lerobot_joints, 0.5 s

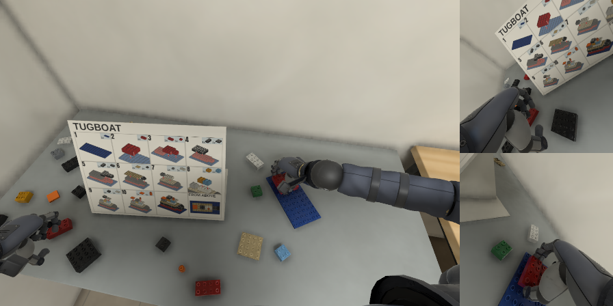R joints 37 62 -73 116 22 -47 58, 460 -229 36, 2 2 -100, 97 25 2, 58, tips 15 9 124, 24 82 125, 6 82 125, -10 42 56, -22 42 51. L joints 82 107 -120 132 35 -30 47, 330 401 111, 0 0 -100, -100 10 0, 22, tips 17 -21 107, 17 -73 107, 6 -44 74, -10 -40 66, -22 -39 60. Torso joints 722. Base. Camera 124 -10 666, 60 -8 -79, -13 -99 0
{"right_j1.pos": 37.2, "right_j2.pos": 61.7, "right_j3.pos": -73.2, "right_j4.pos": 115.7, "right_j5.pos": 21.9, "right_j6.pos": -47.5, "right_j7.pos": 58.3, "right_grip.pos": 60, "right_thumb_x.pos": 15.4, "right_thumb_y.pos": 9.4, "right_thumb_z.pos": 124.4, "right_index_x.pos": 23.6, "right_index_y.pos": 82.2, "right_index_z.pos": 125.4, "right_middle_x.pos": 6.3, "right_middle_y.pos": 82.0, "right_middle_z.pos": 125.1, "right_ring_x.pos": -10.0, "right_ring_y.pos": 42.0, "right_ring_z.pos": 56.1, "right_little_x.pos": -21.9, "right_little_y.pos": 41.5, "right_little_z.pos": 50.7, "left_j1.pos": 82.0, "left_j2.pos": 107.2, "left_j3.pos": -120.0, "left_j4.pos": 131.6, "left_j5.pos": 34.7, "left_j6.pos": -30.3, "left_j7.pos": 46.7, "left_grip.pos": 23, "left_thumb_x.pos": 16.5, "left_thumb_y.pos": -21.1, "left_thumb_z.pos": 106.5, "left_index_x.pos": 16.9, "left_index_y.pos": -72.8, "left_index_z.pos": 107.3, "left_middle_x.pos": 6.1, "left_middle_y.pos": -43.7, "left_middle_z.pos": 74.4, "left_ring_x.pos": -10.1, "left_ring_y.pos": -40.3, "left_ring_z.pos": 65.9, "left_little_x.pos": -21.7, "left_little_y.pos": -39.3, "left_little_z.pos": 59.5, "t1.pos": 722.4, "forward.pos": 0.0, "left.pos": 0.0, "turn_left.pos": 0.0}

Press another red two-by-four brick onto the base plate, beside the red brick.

{"right_j1.pos": 36.4, "right_j2.pos": 61.8, "right_j3.pos": -73.1, "right_j4.pos": 115.0, "right_j5.pos": 20.6, "right_j6.pos": -46.4, "right_j7.pos": 58.8, "right_grip.pos": 45, "right_thumb_x.pos": 17.5, "right_thumb_y.pos": 40.9, "right_thumb_z.pos": 118.6, "right_index_x.pos": 22.5, "right_index_y.pos": 66.5, "right_index_z.pos": 123.4, "right_middle_x.pos": 5.4, "right_middle_y.pos": 65.2, "right_middle_z.pos": 121.2, "right_ring_x.pos": -10.2, "right_ring_y.pos": 42.1, "right_ring_z.pos": 56.0, "right_little_x.pos": -21.2, "right_little_y.pos": 41.1, "right_little_z.pos": 51.0, "left_j1.pos": 82.0, "left_j2.pos": 107.1, "left_j3.pos": -120.0, "left_j4.pos": 131.5, "left_j5.pos": 34.7, "left_j6.pos": -30.3, "left_j7.pos": 46.8, "left_grip.pos": 23, "left_thumb_x.pos": 16.5, "left_thumb_y.pos": -21.1, "left_thumb_z.pos": 106.7, "left_index_x.pos": 16.9, "left_index_y.pos": -72.9, "left_index_z.pos": 107.4, "left_middle_x.pos": 6.1, "left_middle_y.pos": -43.7, "left_middle_z.pos": 74.7, "left_ring_x.pos": -10.1, "left_ring_y.pos": -40.2, "left_ring_z.pos": 65.8, "left_little_x.pos": -21.3, "left_little_y.pos": -39.5, "left_little_z.pos": 59.3, "t1.pos": 722.4, "forward.pos": 0.0, "left.pos": 0.0, "turn_left.pos": 0.0}
